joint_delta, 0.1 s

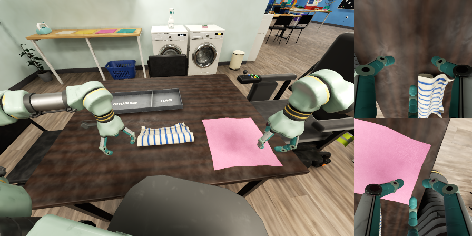R joints 90 53 -81 113 -128 121 18, 451 -269 131, 0 0 -100, -100 0 0, 46, tips 0 -31 147, 27 15 146, -27 15 147. L joints 98 69 -101 127 -122 102 72, 373 326 78, 0 0 -100, 70 72 0, 89, tips 0 53 147, 45 -26 147, -45 -26 147. Torso joints 245. Base. Camera 105 16 539, 70 14 -70, 20 -98 0

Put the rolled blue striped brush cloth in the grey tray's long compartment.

R500499499499500500499499t500500500i500500500m500500500 L500500500499500500500501t500499500i500500500m499500500 B497503465
